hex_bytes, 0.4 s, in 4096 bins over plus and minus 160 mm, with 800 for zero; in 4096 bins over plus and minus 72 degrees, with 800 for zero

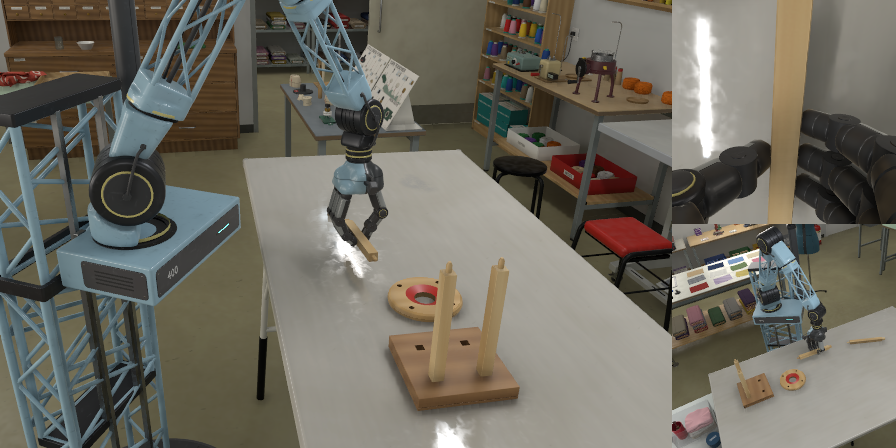R 69 662 1346, 2 100 -7, -97 0 -26, 16, tips 0 -21 175, 30 19 178, 0 19 178, -30 19 178. Camera 1683, 1 43 90, 100 -3 0

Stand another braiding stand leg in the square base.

D277FF6CB794A257FBFD9800800800800800800800800800800800800
